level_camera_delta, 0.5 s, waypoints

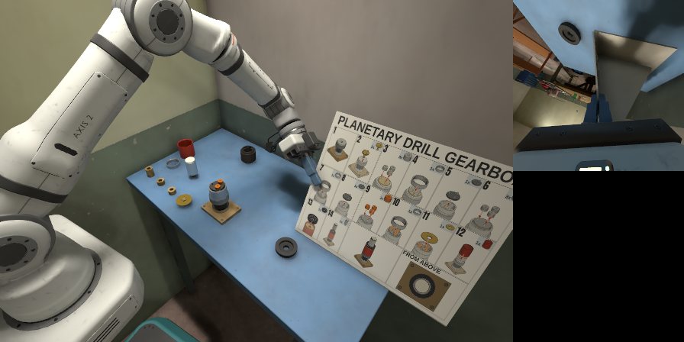R 137 448 509, 40 57 -72, 62 41 67, 2. Base. Camera 593, -2 63 78, 100 3 0

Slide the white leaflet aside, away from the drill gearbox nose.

R502500498500500498534 B500500500
